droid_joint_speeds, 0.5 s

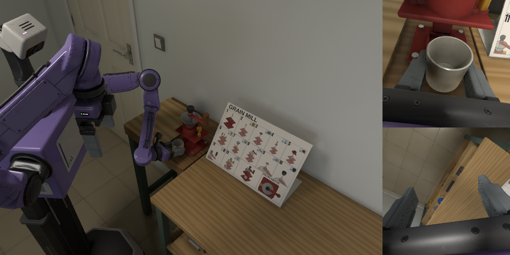R joints 170 39 55 85 38 -162 114, 354 -234 601, 0 0 -100, 0 100 0, 94. L joints 97 20 28 115 -9 125 119, 463 290 52, 67 66 -34, 70 -71 0, 54. Torso joints 842. Base. Camera 606 -742 1085, -6 75 -66, 100 7 -1

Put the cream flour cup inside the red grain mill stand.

[0.00, 0.00, 0.00, 0.00, 0.00, 0.00, 0.00, 0.00, 0.00, 0.22, -0.03, -0.16, -0.04, -0.30, 0.00, 0.51, 0.000, 0.000, 0.000, 0.000]
